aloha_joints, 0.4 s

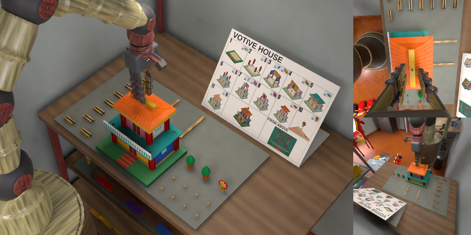R joints -2 4 32 98 1 46 -85, 538 21 273, -1 1 -100, 100 -6 -1, 26. Torso joints 257. Base. Camera -306 -777 1461, 52 41 -75, 62 -78 0
[-0.036, 0.064, 0.556, 1.716, 0.009, 0.808, -1.479, 0.19, 0.257, 0.000, 0.000, 0.000]

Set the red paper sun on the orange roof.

[0.068, 0.068, 0.541, 1.700, 0.007, 0.840, -1.581, 0.15, 0.257, 0.000, 0.000, 0.000]
